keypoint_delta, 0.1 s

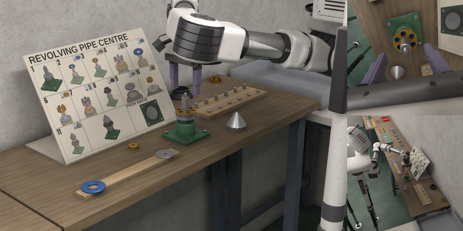R 24 515 1510, 0 100 0, -72 0 69, 69. Base. Camera 1524, -1 37 93, 100 2 0

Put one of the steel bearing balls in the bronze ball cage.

R501499503500499499501499501 B500500500
